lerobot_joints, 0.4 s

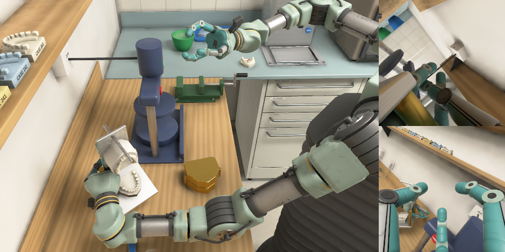R joints 97 15 -103 91 -100 -29 -59, 532 203 1285, 10 98 20, 99 -10 1, 52, tips 0 -34 146, 29 16 147, -29 17 146. L joints 32 27 40 52 -107 87 -28, 633 505 1027, 88 -43 20, 43 90 3, 29, tips 0 -34 130, 10 -13 153, -14 -10 155. Torso joints 431. Camera -3 766 1677, 52 -54 -66, -72 -69 -1
{"right_j1.pos": 97.1, "right_j2.pos": 15.3, "right_j3.pos": -103.4, "right_j4.pos": 90.8, "right_j5.pos": -100.1, "right_j6.pos": -29.2, "right_j7.pos": -59.2, "right_grip.pos": 36, "right_thumb_x.pos": 0.0, "right_thumb_y.pos": -34.5, "right_thumb_z.pos": 146.3, "right_index_x.pos": 28.9, "right_index_y.pos": 16.4, "right_index_z.pos": 146.5, "right_middle_x.pos": -29.4, "right_middle_y.pos": 17.2, "right_middle_z.pos": 146.2, "left_j1.pos": 32.2, "left_j2.pos": 26.9, "left_j3.pos": 40.4, "left_j4.pos": 51.9, "left_j5.pos": -107.0, "left_j6.pos": 86.6, "left_j7.pos": -27.9, "left_grip.pos": 20, "left_thumb_x.pos": 0.0, "left_thumb_y.pos": -33.5, "left_thumb_z.pos": 130.0, "left_index_x.pos": 10.2, "left_index_y.pos": -13.0, "left_index_z.pos": 153.2, "left_middle_x.pos": -13.6, "left_middle_y.pos": -10.2, "left_middle_z.pos": 155.1, "t1.pos": 431.4}

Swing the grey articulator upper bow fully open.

{"right_j1.pos": 97.3, "right_j2.pos": 15.7, "right_j3.pos": -103.7, "right_j4.pos": 91.1, "right_j5.pos": -100.2, "right_j6.pos": -29.5, "right_j7.pos": -59.0, "right_grip.pos": 37, "right_thumb_x.pos": 0.0, "right_thumb_y.pos": -35.1, "right_thumb_z.pos": 146.1, "right_index_x.pos": 29.2, "right_index_y.pos": 16.7, "right_index_z.pos": 146.6, "right_middle_x.pos": -29.6, "right_middle_y.pos": 17.2, "right_middle_z.pos": 146.1, "left_j1.pos": 29.0, "left_j2.pos": 29.5, "left_j3.pos": 35.1, "left_j4.pos": 55.2, "left_j5.pos": -116.6, "left_j6.pos": 81.6, "left_j7.pos": -16.1, "left_grip.pos": 24, "left_thumb_x.pos": 0.0, "left_thumb_y.pos": -33.4, "left_thumb_z.pos": 129.2, "left_index_x.pos": 21.4, "left_index_y.pos": -14.6, "left_index_z.pos": 154.5, "left_middle_x.pos": -12.3, "left_middle_y.pos": -7.4, "left_middle_z.pos": 154.7, "t1.pos": 431.4}
